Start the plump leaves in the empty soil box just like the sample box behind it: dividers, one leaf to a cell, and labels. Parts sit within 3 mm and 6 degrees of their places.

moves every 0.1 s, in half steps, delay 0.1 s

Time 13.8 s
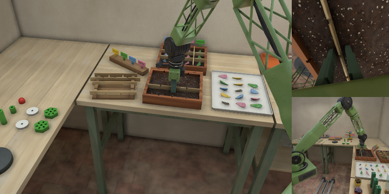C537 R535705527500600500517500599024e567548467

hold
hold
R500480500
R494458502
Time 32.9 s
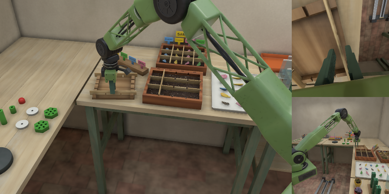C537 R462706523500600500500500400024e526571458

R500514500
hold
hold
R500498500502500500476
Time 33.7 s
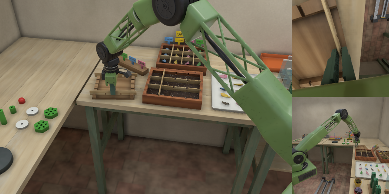C537 R462709523500600500500500400005e525572459

hold
hold
hold
R500478500
R502452500500498500500
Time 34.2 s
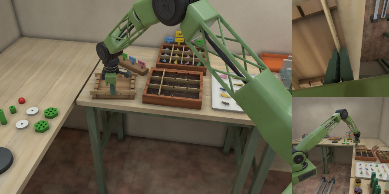C537 R462707523500600500500500400004e525572459

R518424503500490500500
R542418506498478500500
R571440512498462500500
R593474517500450500500
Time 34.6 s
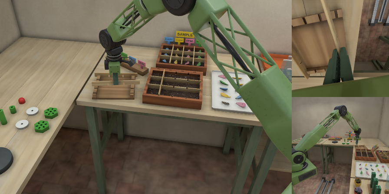C537 R468693524500600500512500401004e531563456

R603498518500444500500
R605498518500444500500
R605500518500444500500
R605500518500444498500
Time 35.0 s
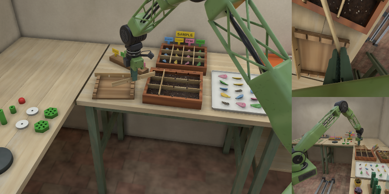C537 R490692528499600500550501414004e544554458

R605500518500444498500
R603500518500444498500
R605500518498444500500
R605500518498444500500
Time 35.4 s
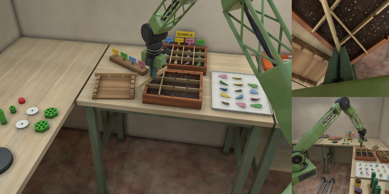C537 R512692531500600500581500442004e557549461

R603500518500444500500
R593502515500448498500
R567518512500462498500
R536534508500480500500
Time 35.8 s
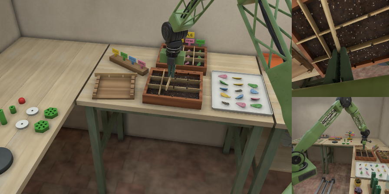C537 R533692535500600500597500477004e569545465

R514526503500492500500
hold
hold
hold
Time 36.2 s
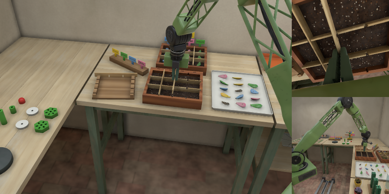C537 R536696536500600500598500483004e571547468

hold
hold
hold
R498500500
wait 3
R500512498
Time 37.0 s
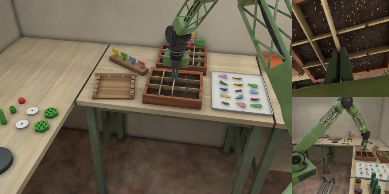C537 R536697536500600500598500483004e571547468

R498522498
R498528500
R500524502
R500522502
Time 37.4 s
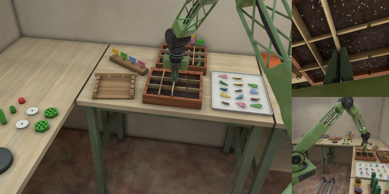C537 R536700535500600500598500483005e570549469

R500520500
R500516500
R500510500
R498504500500500500500
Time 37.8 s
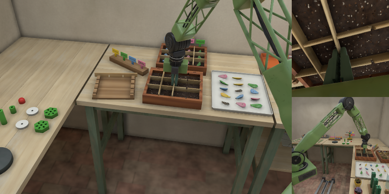C537 R536704536500600500599500483005e569551471

hold
hold
R500500500
R500500500500500500518
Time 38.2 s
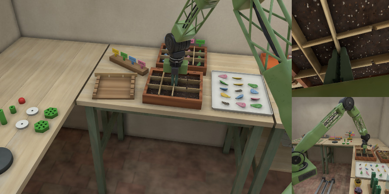C537 R536705536500600500599500483004e569551471

hold
hold
hold
hold
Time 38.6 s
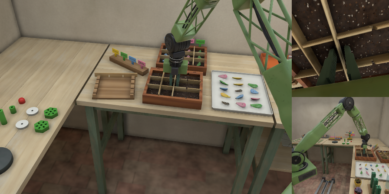C537 R536705536500600500599500483024e569551471

hold
R500480500
R494458502500502500500
R473440509500514500500
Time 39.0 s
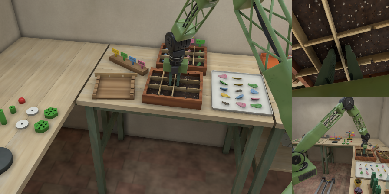C537 R536702536500600500598500483024e569550471

R447440519500528500500
R424462528500542500500
R410486533500550500500
R400502537500552500500
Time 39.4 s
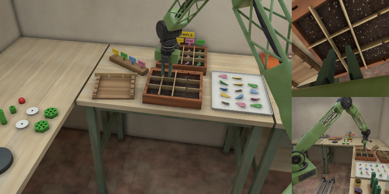C537 R523692540500600500592500460024e566548467

R400502537500554500500
R402500537500554500500
R402504539500554500500
R402502537502554502500
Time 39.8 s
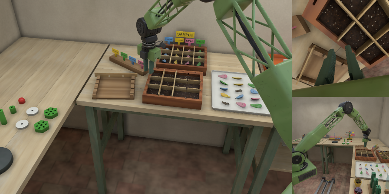C537 R502692548501600500569499427024e554559470

R402500537502554502500
R402500537500552500500
R402502537500552500500
R404502535502552502500
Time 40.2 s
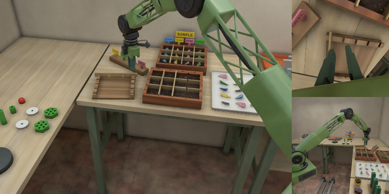C537 R481692556501600499535499406024e542572474

R410500531502550502500
R430502526500538500500
R453502517500526500500
R477500509
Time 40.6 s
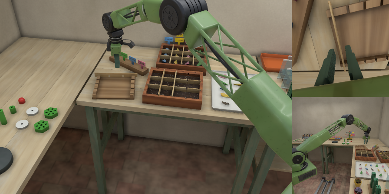C537 R464692562501600499504499400024e532588477

R492500504502504502500
hold
hold
R500524502
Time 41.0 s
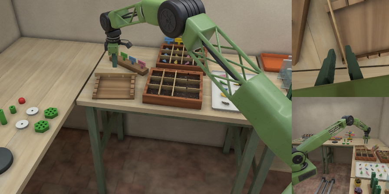C537 R462692563500600500500500400024e530591477

R500548502
R500562502
R500554500
R500546500
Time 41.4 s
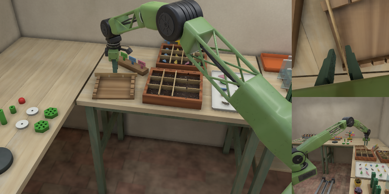C537 R462702563500600500500500400024e529595479

R500534500
R500518500
R500510500
R500506500
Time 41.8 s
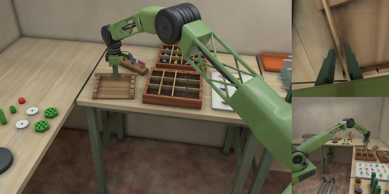C537 R462708563500600500500500400024e528599480

hold
R500500500500502500476
hold
hold
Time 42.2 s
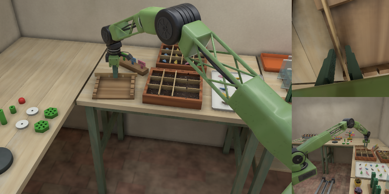C537 R462709563500600500499500400020e528599480

hold
hold
hold
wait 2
R500480500
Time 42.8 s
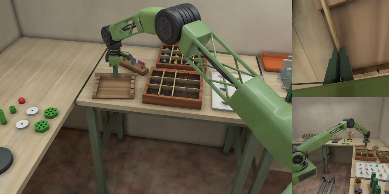C537 R461709563500600500499500400005e528599480

R504456498500498500500
R516428495500492500500
R533416490500486500500
R565438478500472500500
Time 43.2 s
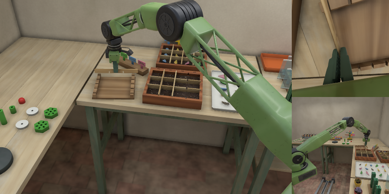C537 R463700562500600500502500400004e530593478

R594468467500458500500
R610490462498450498500
R614496462498448498500
R614500462500448498500
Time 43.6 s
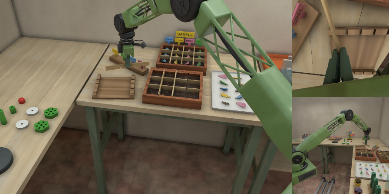C537 R481691556500600501529501404004e541574474

R614500460500450500500
R612500460498450500500
R612500462498450498500
R612498462500450498500
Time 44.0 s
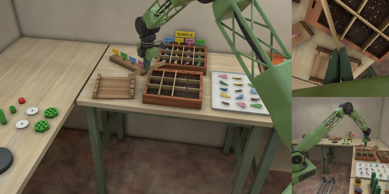C537 R505692548499600501563501422004e555558470

R612498462500450498500
R614500462498448500500
R612502462498448500500
R610500462500452498500
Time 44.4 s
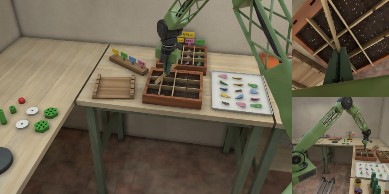C537 R530692540500600500587501451004e569547467

R598504465500456498500
R567518478498468498500
R535532490498484500500
R512526497500494500500
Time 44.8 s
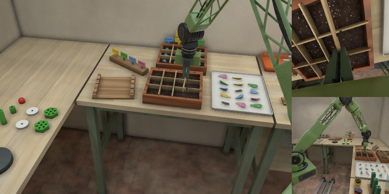C537 R551694533500600500598500482004e580542467

hold
hold
hold
hold
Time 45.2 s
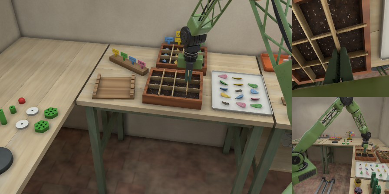C537 R551696533500600500599500483004e580542467

hold
R500512500
R500522500
R500528500
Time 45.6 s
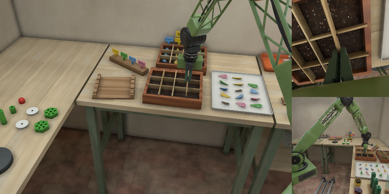C537 R551698533500600500599500483004e580543467

R500524500
R500522500
R500520500
R500514500
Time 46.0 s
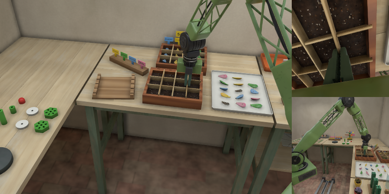C537 R551703533500600500599500483004e579546470

R500508502
hold
R500502500
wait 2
R500502500500500498518
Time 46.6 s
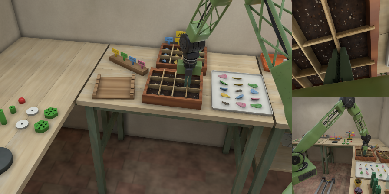C537 R551705533500600500599500483004e578547471

hold
R498502500500500500500
hold
R500498500
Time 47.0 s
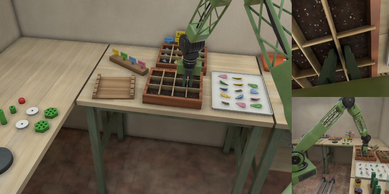C537 R551705533500600500599500483024e578547472

hold
hold
hold
R500486500
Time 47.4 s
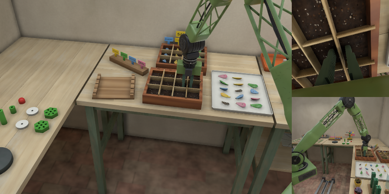C537 R551705533500600500599500483024e578547471

R500468500
R500446500
R500436500
R500442500
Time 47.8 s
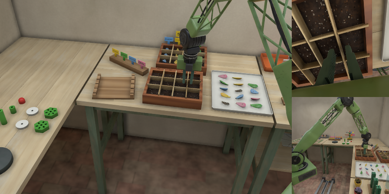C537 R551697533500600500599500483024e579543468

R500460500
R500482500
R500492500
hold
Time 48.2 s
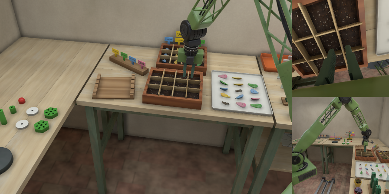C537 R551689533500600500599500483024e581538463

hold
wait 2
B497498496
B488491484
B476481467
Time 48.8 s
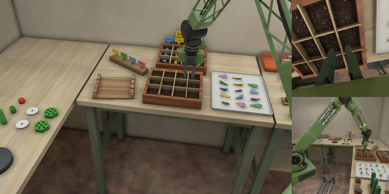C537 R554689533500600500598500482024e582538463

B466471452
B460465443
B459462440
B463461443
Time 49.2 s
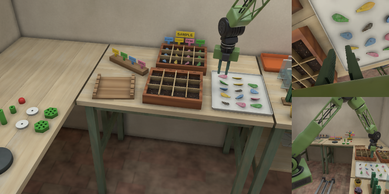C537 R601689540500600500595500468024e614538467

B471466451
B480476465
B491488483
hold
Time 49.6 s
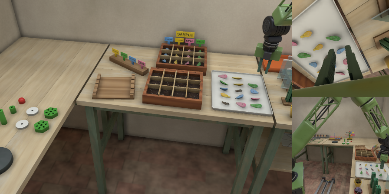C537 R645689543500600500590500456024e653538468

hold
hold
R502500500
hold
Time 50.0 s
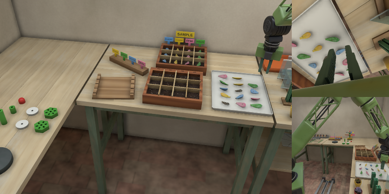C537 R645689543500600500590500456024e654538468

hold
R490504499500490500503
R476506499500478502500
R460510496502464504500
R450514495502454504500
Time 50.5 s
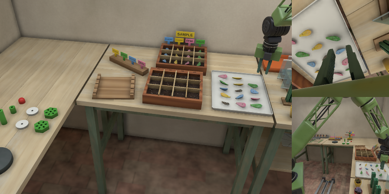C537 R642690543500600500593500463027e653539468

R442516495502448504500
R438518495500444506500
R440516493500444506500
R440518495500444506500
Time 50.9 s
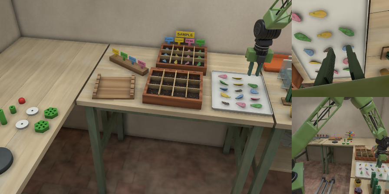C537 R631693542496600500600504500027e647541469

R438518493500444506500
R440518493498444504500
R440516493498444504500
R440516493498444506500
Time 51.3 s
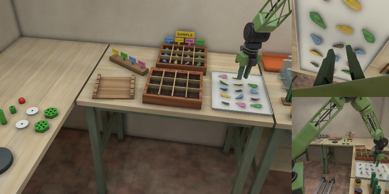C537 R618697540493600497591508541027e639544471

R442516491496446506500
R446516493496450504500
R458512496498460502500
R472508496498472502500
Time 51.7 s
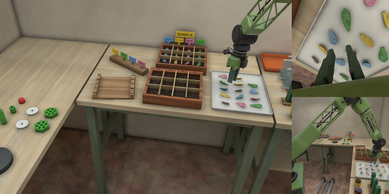C537 R605700539492599491568512573027e632548474

R486504499500486502500
hold
R500500498500500500500
hold
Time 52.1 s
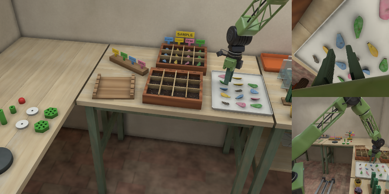C537 R601701538493599490557513581027e629550474

R500500500
hold
R498508498500508500500
R494522496500520500500
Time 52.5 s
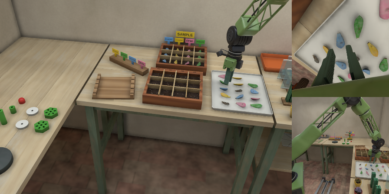C537 R602701538493599490557513581027e629550474

R492536498500522500500
R496544500500512500500
R500542500
R500528498
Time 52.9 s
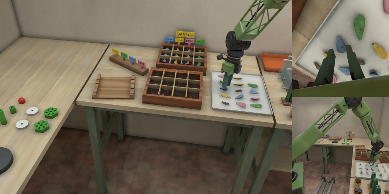C537 R600708538492599491567513573027e628553477

R500514500
R500508500
hold
hold
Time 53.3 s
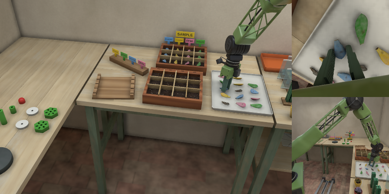C537 R601712538491599491567513573027e627556479

R500502500500500500497
hold
hold
hold
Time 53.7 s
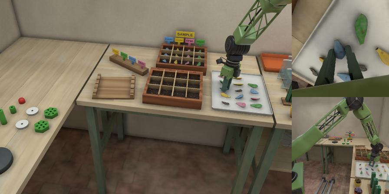C537 R600713538492599491567512573024e627556479

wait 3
R500500498500500500497
R500488498
R500468500
R492442504500504500500
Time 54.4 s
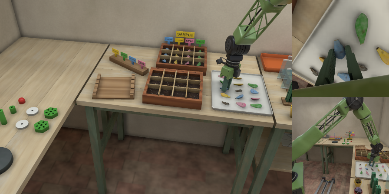C537 R600712537492599491567512573023e627555478

R476418507500508500500
R445424511500518500500
R411454519500530498500
R388488526500536498500
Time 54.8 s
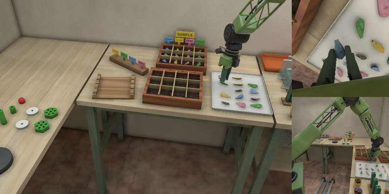C537 R595697539491599492572512569022e626548471

R380500527502540498500
R380500525502540498500
R378502525502540498500
R378502525502540498500
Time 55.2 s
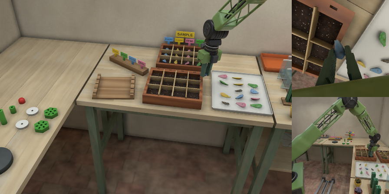C537 R570695544491599495588510546022e612553471

R380500525502540498500
R380500527502540498500
R382500528500540498500
R382502526500540500500
